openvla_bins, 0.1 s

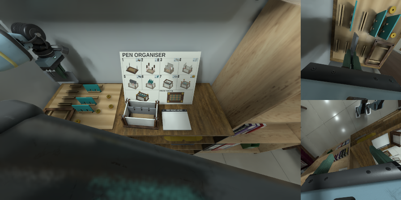R 366 64 180, 0 60 80, -97 -21 15, 110. L -476 -136 572, -1 60 80, 1 80 -60, 4. Base. Head 15 53. Camera 542, 0 -60 -80

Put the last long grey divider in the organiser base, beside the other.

128 128 128 128 128 128 255 146 134 123 128 128 128 0 128 128 128 128 128
